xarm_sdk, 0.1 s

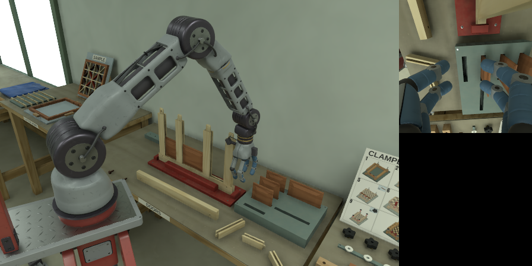R 215 -590 186, -2 -4 -100, 37 -93 3, 45, tips 19 -30 146, 18 31 147, -18 31 147, -18 -30 146. Base. Camera -582 21 872, 79 -41 -45, -45 -89 1
arm.set_servo_cartesian([215.3, -590.1, 186.5, 178.6, 2.1, 21.8])
arm.set_gripper_position(303)
arm.move_thumb(18.6, -30.4, 146.4)
arm.move_index(18.4, 30.5, 146.7)
arm.move_middle(-18.4, 30.7, 146.6)
arm.move_ring(-18.4, -30.1, 146.4)
base.move(0.0, 0.0, 0.0)

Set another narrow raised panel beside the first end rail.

arm.set_servo_cartesian([191.6, -642.1, 181.3, 179.4, 0.8, 23.1])
arm.set_gripper_position(302)
arm.move_index(18.4, 30.9, 146.8)
arm.move_middle(-18.4, 30.1, 146.9)
arm.move_ring(-18.4, -31.0, 146.7)
base.move(0.1, 0.1, 0.0)
